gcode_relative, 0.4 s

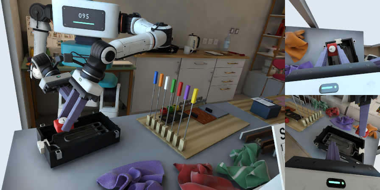R 453 49 871, 44 69 -58, 85 -53 0, 0. L 612 50 901, 23 -42 -88, -81 -58 7, 39. Base. Camera 1137 244 1241, -92 8 -38, 4 99 11

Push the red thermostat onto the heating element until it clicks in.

T1 G91 G1 X0.0 Y0.0 Z0.0 A0.0 B0.0 C0.0 S0.3
T2 G91 G1 X51.1 Y-50.4 Z-28.1 A0.8 B-3.0 C2.2 S0.3
